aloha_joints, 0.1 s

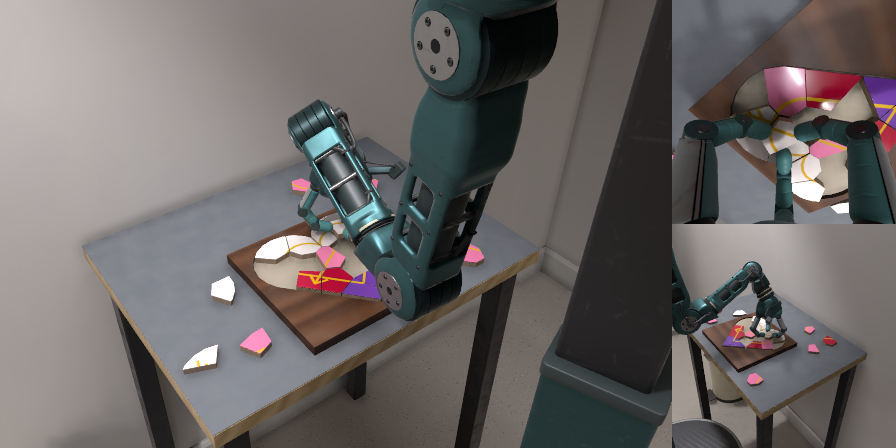R joints 23 3 117 -36 -98 -130, 354 -188 29, -2 0 -100, -8 100 0, 29, tips 0 -25 137, 18 11 136, -19 11 136. Torso joints 663. Base. Camera -137 568 731, 44 -66 -61, -83 -55 0
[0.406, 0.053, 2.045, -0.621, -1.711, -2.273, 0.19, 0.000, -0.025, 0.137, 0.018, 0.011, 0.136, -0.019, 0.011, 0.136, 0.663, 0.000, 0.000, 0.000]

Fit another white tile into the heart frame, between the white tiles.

[0.408, 0.050, 2.036, -0.619, -1.704, -2.265, 0.09, 0.000, -0.018, 0.133, 0.013, 0.006, 0.133, -0.013, 0.005, 0.132, 0.663, 0.000, 0.000, 0.000]
